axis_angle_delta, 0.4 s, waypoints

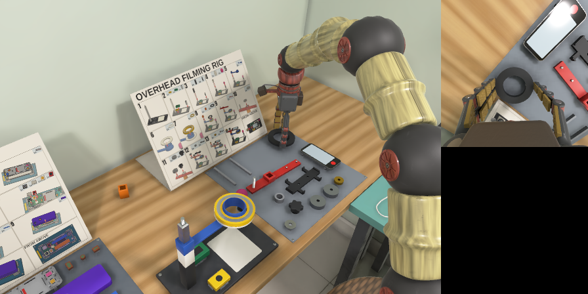R 624 -374 30, 1 1 -100, -71 71 0, 90. Base. Camera 32 440 795, 57 -52 -64, -67 -74 0

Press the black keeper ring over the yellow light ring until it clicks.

position: -5.6 11.1 9.2; rotation: -0.03 0.01 1.00 11.7; gripper: 8.2
base: 0.0 0.0 0.0
